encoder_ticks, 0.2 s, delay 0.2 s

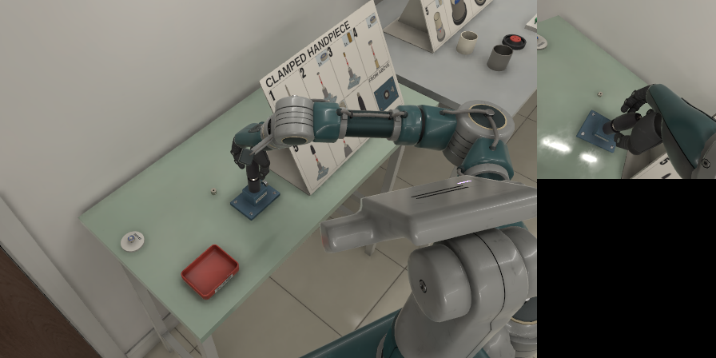R joints 88 39 -84 105 62 -70 49, 581 -30 116, 0 0 -100, 94 35 0, 37, tips 15 21 124, 23 73 125, 6 73 125, -10 40 66, -22 39 60. Torso joints 641. Base. Camera -31 193 864, 59 -25 -77, -42 -91 -3
3052,2486,1092,3240,2759,1256,2608,37,15,21,124,23,73,125,6,73,125,-10,40,66,-22,39,60,641,0,0,2048

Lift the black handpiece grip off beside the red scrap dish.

3051,2486,1092,3239,2759,1257,2605,24,15,26,124,23,66,125,6,64,125,-10,40,66,-22,39,60,641,0,0,2048
